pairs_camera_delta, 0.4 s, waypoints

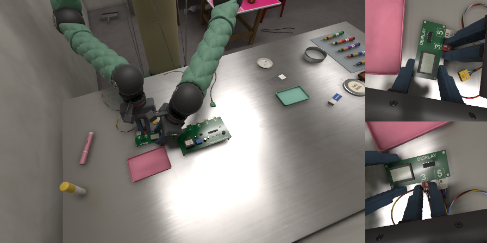R -136 30 668, 10 72 69, -98 20 -7, 13. L -87 51 651, -48 55 69, -20 -83 52, 39. Camera 596, -4 -53 -85

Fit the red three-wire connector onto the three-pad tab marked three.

R: position x=-1 y=+0 z=+1 rotation rx=+0.3 ry=-0.2 rz=+0.5 grip=-13 | L: position x=+0 y=+0 z=+0 rotation rx=-0.2 ry=-0.3 rz=-0.3 grip=-11
